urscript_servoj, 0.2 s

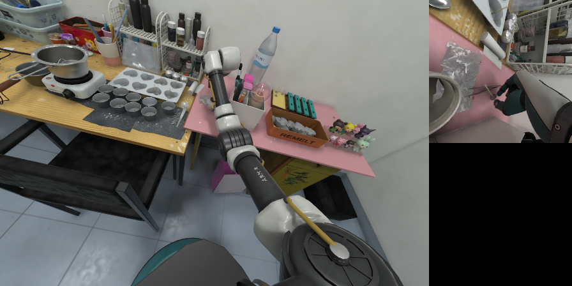R joints 76 26 61 4 -78 -42, 709 -545 36, -2 -60 -80, 97 20 -17, 2, tips 15 34 124, 16 59 125, 7 44 74, -9 41 66, -21 39 60. Torso joints 91. Base. Head -38 36. Camera 231 -58 429, 39 -49 -78, -57 -79 21
servoj([1.3259, 0.4528, 1.0703, 0.0648, -1.3635, -0.7371])
rq_move(250)
set_thumb([0.015, 0.034, 0.124])
set_index([0.016, 0.059, 0.125])
set_middle([0.007, 0.044, 0.074])
set_ring([-0.009, 0.041, 0.066])
set_little([-0.021, 0.039, 0.060])
set_torso([0.091])
set_base([0.000, 0.000, 0.0000])
set_head([-0.6612, 0.6283])

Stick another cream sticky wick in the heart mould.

servoj([1.3137, 0.4601, 1.0575, 0.0928, -1.3462, -0.7316])
rq_move(249)
set_base([0.000, 0.000, 0.0002])
